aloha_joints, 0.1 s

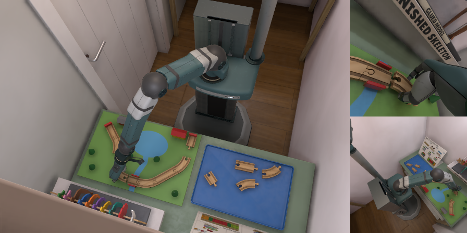R joints 31 58 90 -5 -12, 614 -322 825, -5 -12 -99, 93 -36 0, 23, tips 16 21 124, 15 73 125, 7 44 63. Torso joints 682. Base. Camera 798 168 2308, -34 -20 -92, -30 95 -9
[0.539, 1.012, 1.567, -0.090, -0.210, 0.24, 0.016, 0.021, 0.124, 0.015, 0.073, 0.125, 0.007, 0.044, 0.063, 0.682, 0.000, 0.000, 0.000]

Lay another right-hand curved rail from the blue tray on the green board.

[0.537, 1.020, 1.567, -0.105, -0.218, 0.08, 0.016, 0.033, 0.122, 0.017, 0.061, 0.123, 0.007, 0.044, 0.064, 0.682, 0.000, 0.000, 0.000]
